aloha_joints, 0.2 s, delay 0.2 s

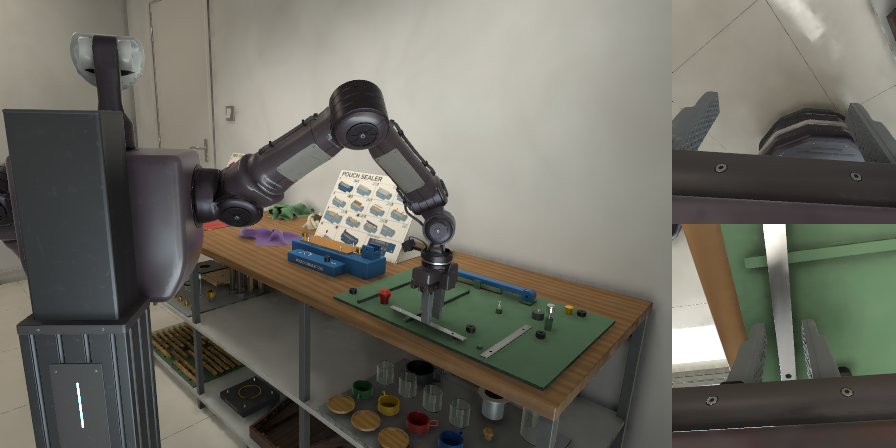R joints 38 137 -84 104 -48 27 32, 104 -645 801, 1 1 -100, 62 -79 0, 30. L joints 23 -5 7 77 -37 -102 32, 554 185 648, 0 0 -100, 0 -100 0, 110. Torso joints 578. Base. Camera -820 -362 1237, 97 -6 -23, -6 -100 2
[0.409, -0.091, 0.120, 1.346, -0.649, -1.788, 0.563, 1.00, 0.666, 2.384, -1.467, 1.817, -0.830, 0.466, 0.559, 0.27, 0.578, 0.000, 0.000, 0.000]

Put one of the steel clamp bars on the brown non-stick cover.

[0.409, -0.091, 0.120, 1.346, -0.649, -1.788, 0.563, 1.00, 0.675, 2.356, -1.497, 1.810, -0.806, 0.441, 0.564, 0.27, 0.578, 0.000, 0.000, 0.000]
